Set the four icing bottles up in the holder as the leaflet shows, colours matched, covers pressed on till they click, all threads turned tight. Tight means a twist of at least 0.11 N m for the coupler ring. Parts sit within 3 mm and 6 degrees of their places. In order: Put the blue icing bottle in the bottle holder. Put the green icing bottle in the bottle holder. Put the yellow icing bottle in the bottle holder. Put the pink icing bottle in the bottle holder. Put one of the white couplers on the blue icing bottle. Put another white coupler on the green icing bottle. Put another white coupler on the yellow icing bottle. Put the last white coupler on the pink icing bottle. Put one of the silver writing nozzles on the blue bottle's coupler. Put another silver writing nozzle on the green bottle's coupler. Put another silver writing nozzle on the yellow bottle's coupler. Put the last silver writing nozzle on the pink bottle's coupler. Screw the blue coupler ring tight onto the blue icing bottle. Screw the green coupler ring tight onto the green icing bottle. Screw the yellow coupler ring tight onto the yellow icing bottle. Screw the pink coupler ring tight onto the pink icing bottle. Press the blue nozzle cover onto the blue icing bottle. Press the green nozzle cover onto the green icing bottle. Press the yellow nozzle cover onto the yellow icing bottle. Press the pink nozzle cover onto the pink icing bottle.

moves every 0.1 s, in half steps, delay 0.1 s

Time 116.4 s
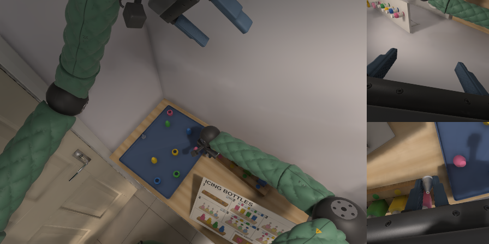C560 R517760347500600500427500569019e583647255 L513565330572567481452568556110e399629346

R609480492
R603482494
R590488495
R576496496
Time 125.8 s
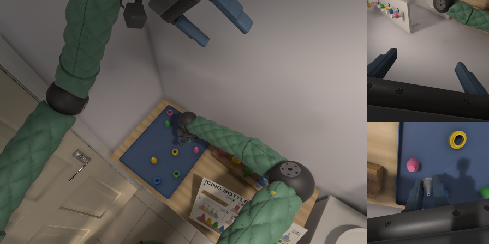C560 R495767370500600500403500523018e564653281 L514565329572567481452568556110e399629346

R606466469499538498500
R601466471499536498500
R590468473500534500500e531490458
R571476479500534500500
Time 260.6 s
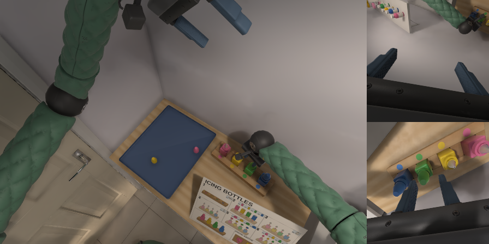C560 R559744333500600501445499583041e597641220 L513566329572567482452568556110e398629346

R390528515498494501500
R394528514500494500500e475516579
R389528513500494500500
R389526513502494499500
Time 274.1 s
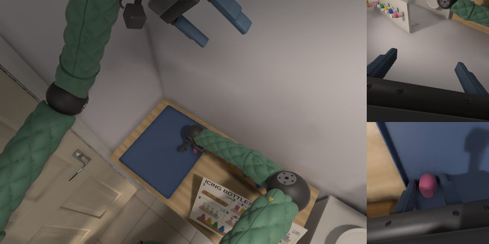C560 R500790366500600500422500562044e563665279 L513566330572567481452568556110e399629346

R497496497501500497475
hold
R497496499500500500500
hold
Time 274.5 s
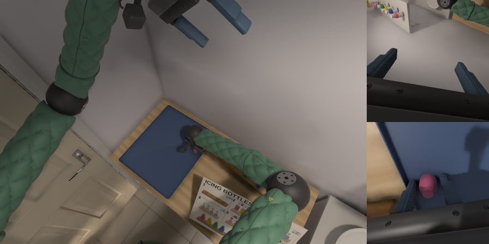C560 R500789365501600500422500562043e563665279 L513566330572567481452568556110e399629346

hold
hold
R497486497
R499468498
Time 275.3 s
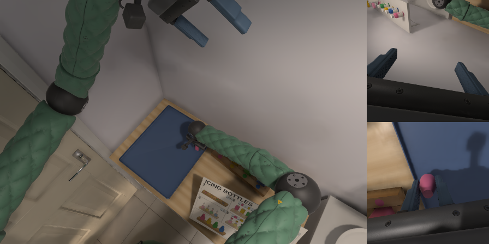C560 R503776365500600501422500562028e567660276 L513566330572567481452568556110e399629346

R572412487500506500500
R583424487498506501500
R589434485497506499500
R589436487499506498500
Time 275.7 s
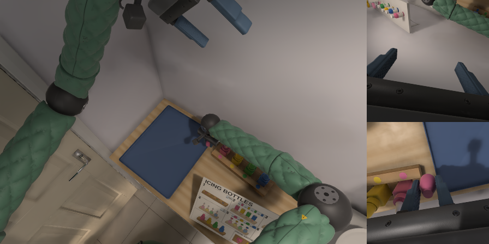C560 R518759363499600500424499565028e577649266 L513566329572567481452568556110e399629346

R585446486500506500500e524480463
R578464487500506500500
R556488489
R529508493
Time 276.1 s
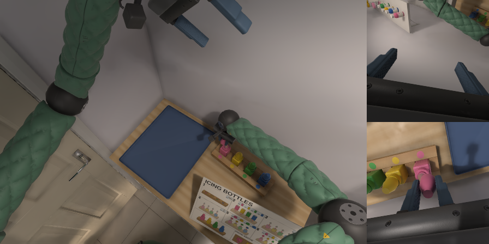C560 R536751360500600500427500568028e583643255 L513566330572567481452568556110e399629346

R509514496
hold
hold
hold
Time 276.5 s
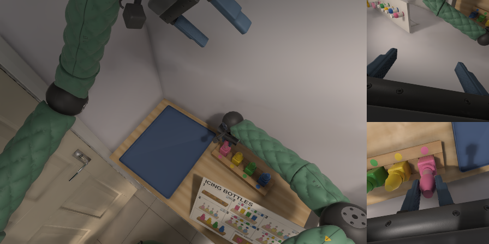C560 R539753360500600500427500568028e584644253 L513566330572567481452568556110e399629346

hold
hold
R499508498
R499522498
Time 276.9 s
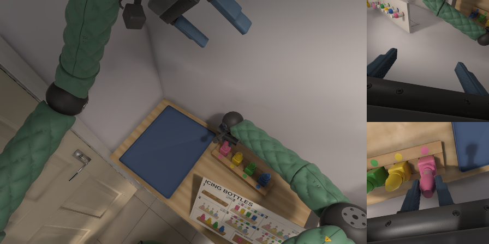C560 R539753360500600500427500568028e584644253 L513566330572567481452568556110e399629346

R497534497
R496534500500502500500
R497524499500510500500
R497514497502520499500
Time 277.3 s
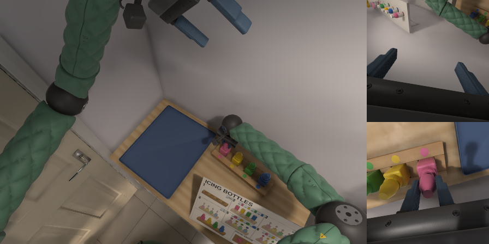C560 R539761360500600500429500570029e583648254 L513566330572567481452568556110e399629346

R497506497502524499500
R497504497500524500500e488510520
R497504499500522500500
R497502499500518500500
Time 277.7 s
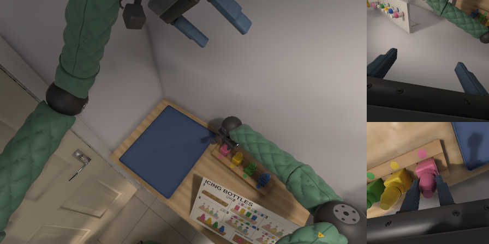C560 R539763360500600500440500580030e583649255 L513566330572567481452568556110e399629346

R497500499500512500500
R497498499
hold
hold
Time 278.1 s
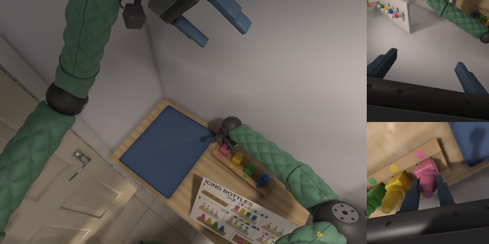C560 R539763360500600500446500584030e583649255 L513566330572567481452568556110e399629346

R497504497
R497510497
R497514497
R499518496
hold
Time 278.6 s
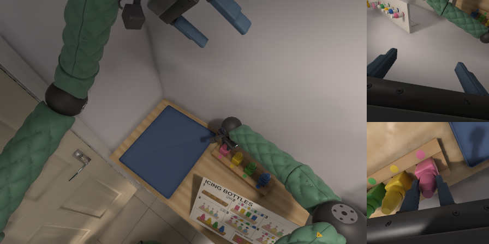C560 R539763360500600501446500584030e583650255 L513566329572567481452568556110e399629346

hold
R497508499
R497500497
R497498497
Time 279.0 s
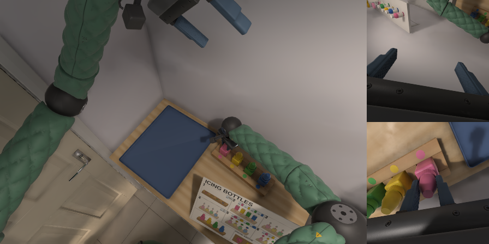C560 R539763360500600500446500584030e583650255 L513566330572567481452568556110e399629346

hold
R497498497
hold
R497494497
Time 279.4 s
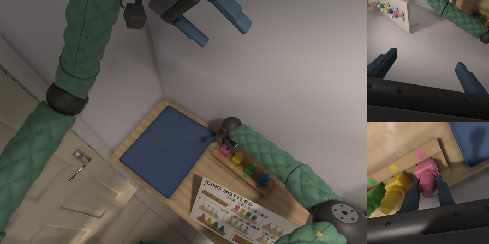C560 R539763360500600500446500584030e583649255 L513566330572567481452568556110e399629346

hold
hold
hold
R497494497500500500511
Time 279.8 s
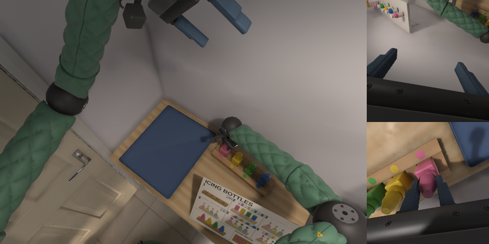C560 R539763360500600500446500584030e583649255 L513566330572567481452568556110e399629346

hold
hold
hold
hold
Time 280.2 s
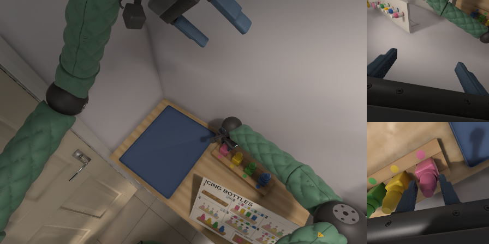C560 R539763359500600500446499584041e583649255 L513566330572567481452568556110e399629346

R497484499
R497466499499500498500
R497432499
R496404500500500500529
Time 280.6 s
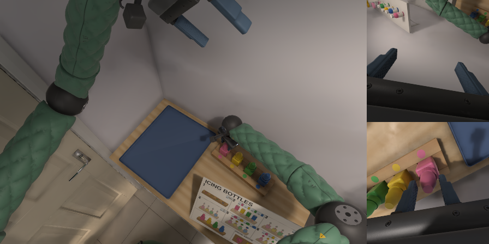C560 R539759360500600500446500584041e584648254 L513566330572567481452568556110e399629346

R475398501
R450408504e490468523 Le506508498
R428430509
R427456511
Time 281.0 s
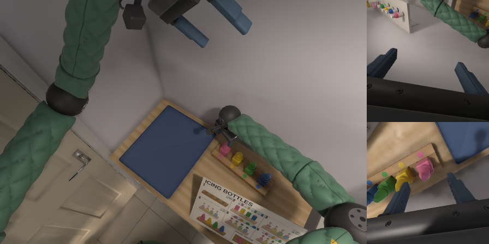C560 R532740360500600501446499584070e585640252 L513566329572567482452568556110e399629346

R441478508
R459486505
R478490500
hold
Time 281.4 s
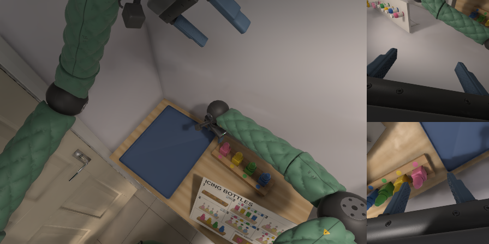C560 R522735363500600500446500584070e582638258 L513566330572567481452568556110e399629346

R496496495
hold
hold
hold
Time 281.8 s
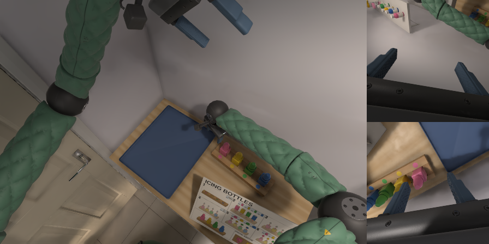C560 R522735362500600500446500584070e582638258 L513566329572567481452568556110e399629346

hold
hold
R497496499
hold
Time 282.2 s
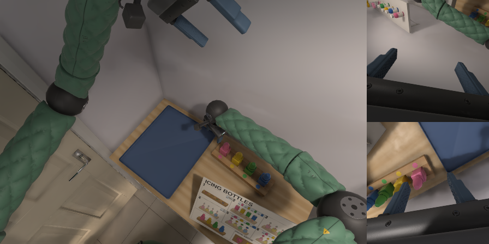C560 R521735362500600500446500584070e582638258 L513566330572567481452568556110e399629346

hold
hold
hold
hold
hold
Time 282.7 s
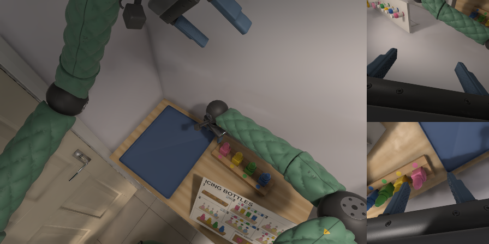C560 R521735362500600500446500584070e582638258 L513566330572567481452568556110e399629346

hold
hold
hold
hold
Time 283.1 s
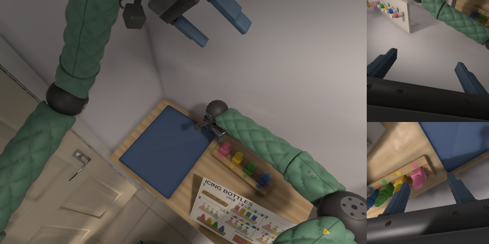C560 R521735362500600500446500584070e582638258 L513566330572567481452568556110e399629346

hold
hold
hold
hold
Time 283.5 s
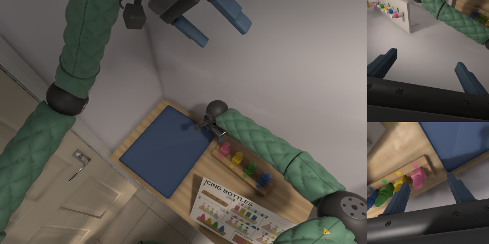C560 R521735362500600500446500584070e582638258 L513566330572567481452568556110e399629346

done
